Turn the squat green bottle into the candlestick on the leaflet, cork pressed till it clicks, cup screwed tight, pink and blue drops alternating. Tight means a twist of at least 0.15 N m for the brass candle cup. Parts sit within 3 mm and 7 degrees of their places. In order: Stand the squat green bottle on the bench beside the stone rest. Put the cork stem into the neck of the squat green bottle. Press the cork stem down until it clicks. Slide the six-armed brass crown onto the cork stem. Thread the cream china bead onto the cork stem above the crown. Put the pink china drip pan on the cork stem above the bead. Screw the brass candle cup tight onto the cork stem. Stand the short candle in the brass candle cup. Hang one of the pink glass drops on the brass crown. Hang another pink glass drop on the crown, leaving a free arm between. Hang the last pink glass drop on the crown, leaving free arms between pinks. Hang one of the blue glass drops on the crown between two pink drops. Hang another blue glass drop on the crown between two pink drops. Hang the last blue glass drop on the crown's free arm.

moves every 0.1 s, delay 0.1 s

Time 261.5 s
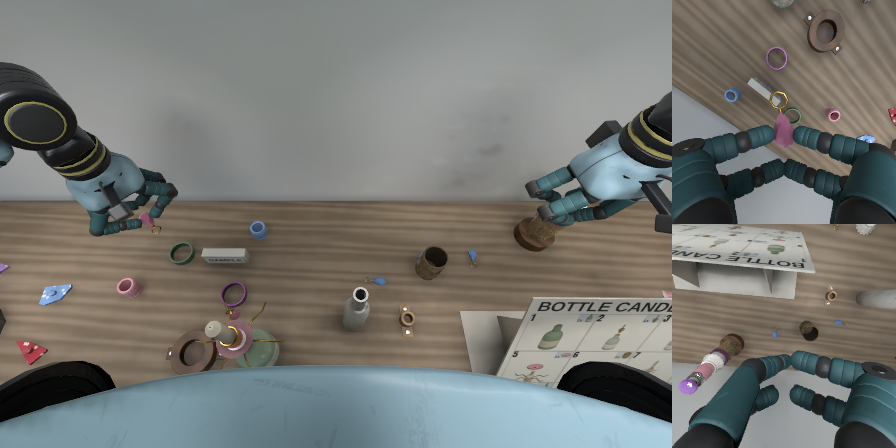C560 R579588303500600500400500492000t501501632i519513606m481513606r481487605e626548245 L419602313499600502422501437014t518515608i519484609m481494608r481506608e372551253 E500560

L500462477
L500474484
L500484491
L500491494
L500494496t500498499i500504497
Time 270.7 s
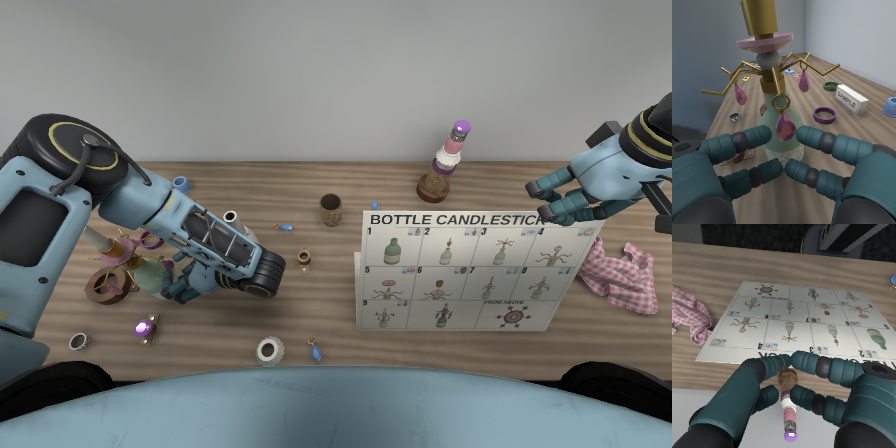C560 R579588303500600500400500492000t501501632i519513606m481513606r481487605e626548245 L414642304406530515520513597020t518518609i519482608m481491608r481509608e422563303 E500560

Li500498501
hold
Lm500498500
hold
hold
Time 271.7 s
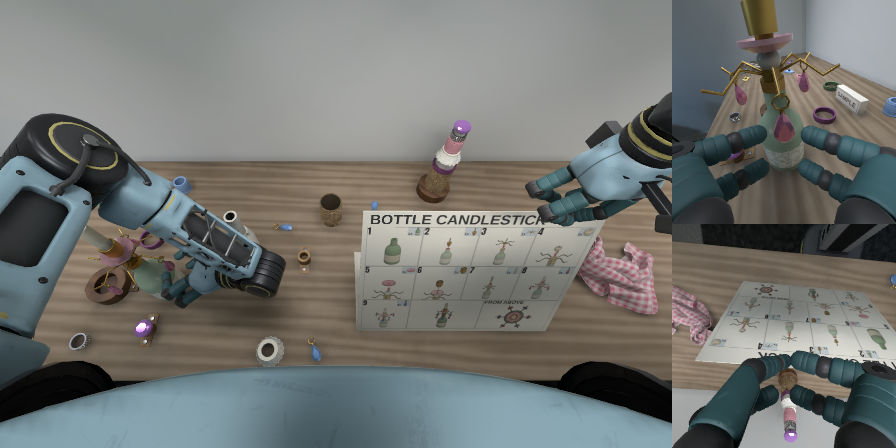C560 R579588303500600500400500492000t501501632i519513606m481513606r481487605e626548245 L414642304406530515520513597028t518522609i519478609m481478609r481521609e422563304 E500560

hold
hold
hold
hold
hold
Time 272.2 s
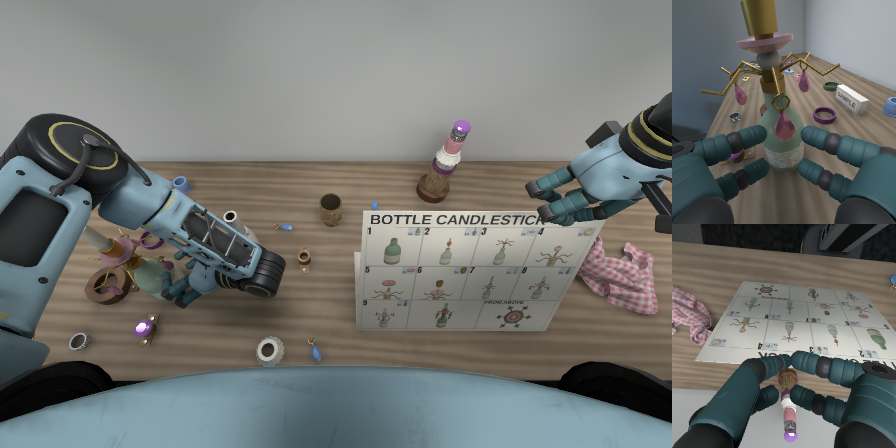C560 R579588303500600500400500492000t501501632i519513606m481513606r481487605e626548245 L414642304406530515520513597028t518522609i519478609m481478609r481521609e422563304 E500560

hold
L509495500
L519490500t500501500i500499500m500499500r500502500
L526480501499499498500
L527469501498498496500
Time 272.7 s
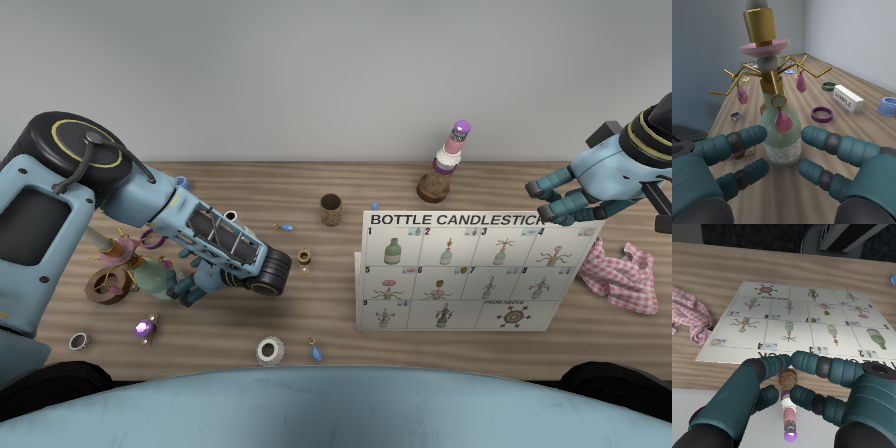C560 R579588303500600500400500492000t501501632i519513606m481513606r481487605e626548245 L419639304406530515520513597029t518522609i519477609m481478609r481522609e424563304 E500560

L521452503496496493500m500499500
Re500501500 L514438505494494491500e486442500
L509429508493493489500e488422494
L511429511493492487500e488423487
L524444522492490482500e489446486
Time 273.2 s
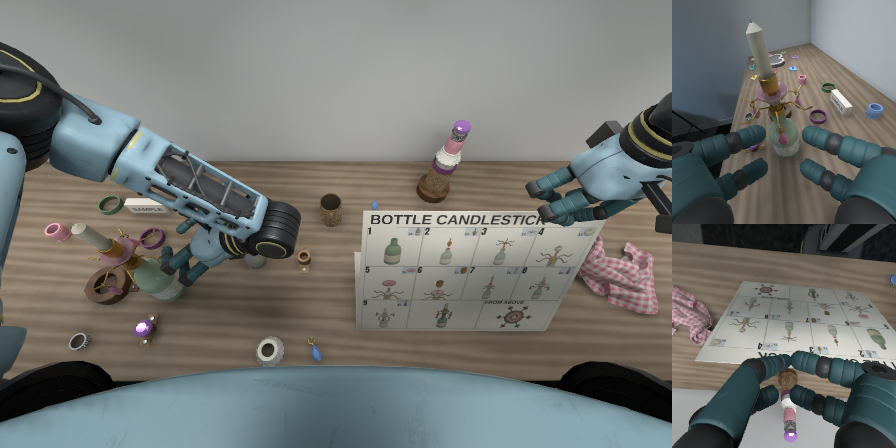C560 R579588303500600500400500492000t501501632i519513606m481513606r481487605e626547244 L427615307410544506515518597030t518523609i519477609m481477609r481523609e421543304 E500560

L539463535491489477500
L549481546493490473500
L553492550495491470500
L554497551497493469500
L553500550499494469500e515511507
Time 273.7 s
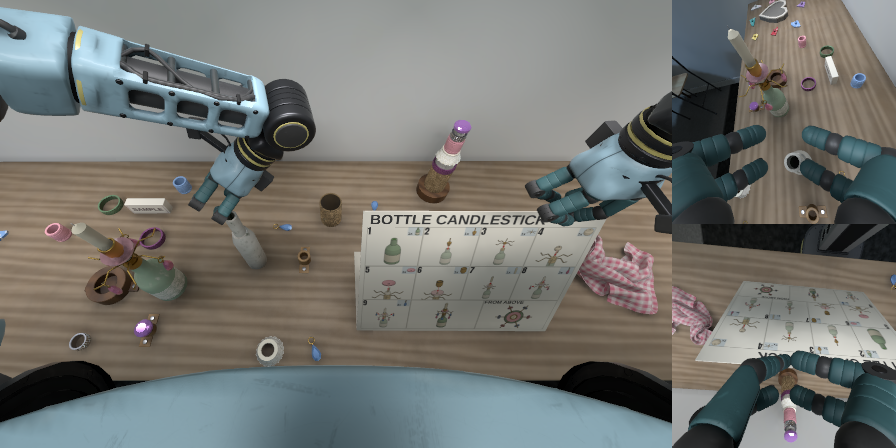C560 R579588303500600500400500492000t501501632i519513606m481513606r481487605e626548245 L444603321430570489509524597030t518523609i519477609m481477609r481523609e419530301 E500560

L549507545502495470500e514513507
L542518539504495472500e511518507
L527540526505496476500e498529505
L514560515507498479500
L505573507508498482500
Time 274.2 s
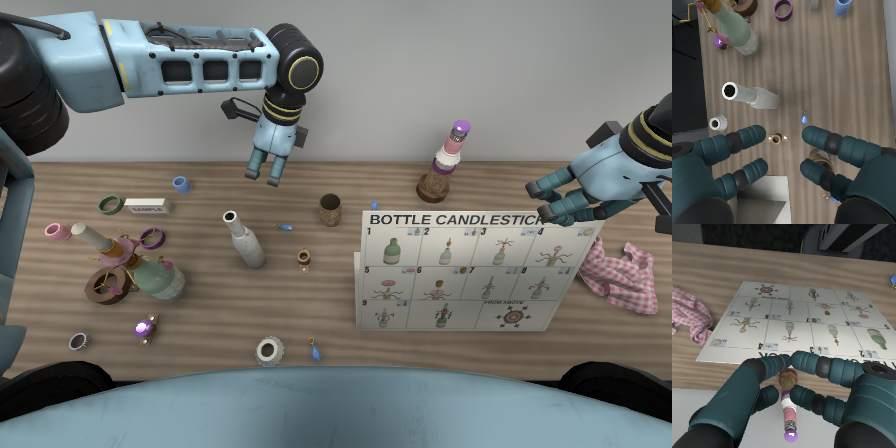C560 R579588303500600500400500492000t501501632i519513606m481513606r481487605e625547244 L467612341469594485511519598030t518523609i519477609m481477609r481523609e424538304 E500560

L502576503508498483500
L502577502508498484500e488538496
L502576502508499484500
L501571502508499486500
L500563501507499488500
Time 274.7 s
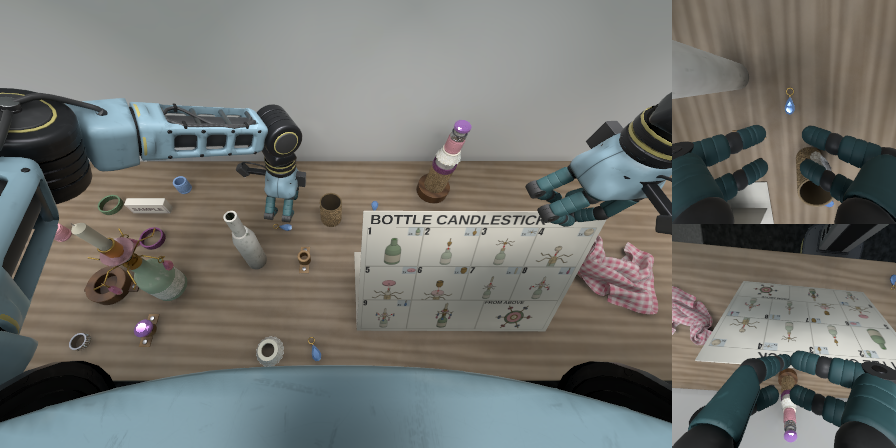C560 R579588303500600500400500492000t501501632i519513606m481513606r481487605e626547244 L469643343491599494511507599030t518523609i519477609m481477609r481523609e419555304 E500560

L500548500505499492500
L499533500
L499518499
L499508499501500499500
L499502499
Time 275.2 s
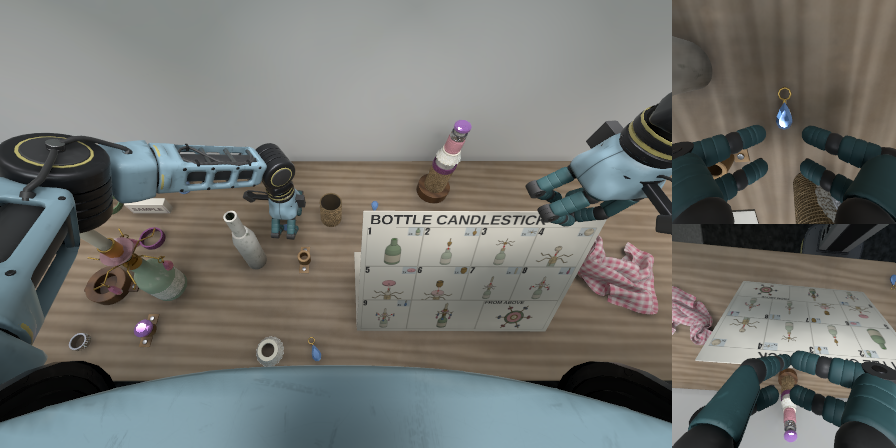C560 R579588303500600500400500492000t501501632i519513606m481513606r481487605e626547244 L470663344502600499511500599030t518523609i519477609m481477609r481523609e419567301 E500560

hold
hold
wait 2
L501508499
L502515499
L502519498e512511500
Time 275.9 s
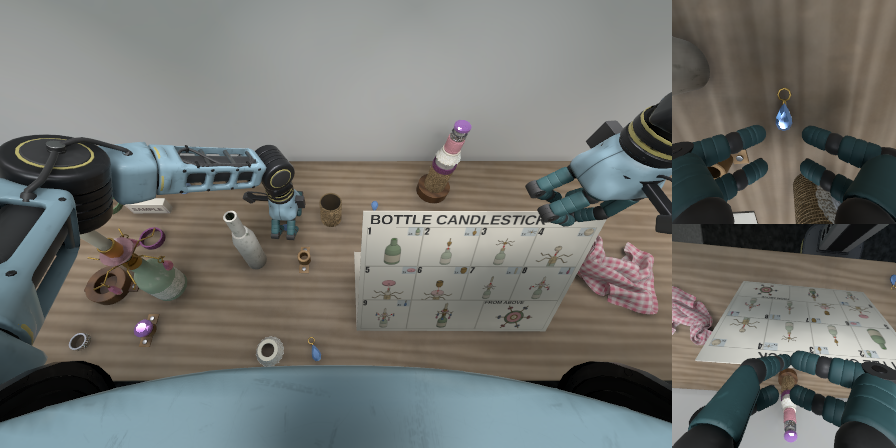C560 R579588303500600500400500492000t501501632i519513606m481513606r481487605e626547244 L470664344503600500511500599030t518523609i519477609m481477609r481523609e419568301 E500560

L501518499e511509500
L500516498500500500500
L499512499
L499507499
hold
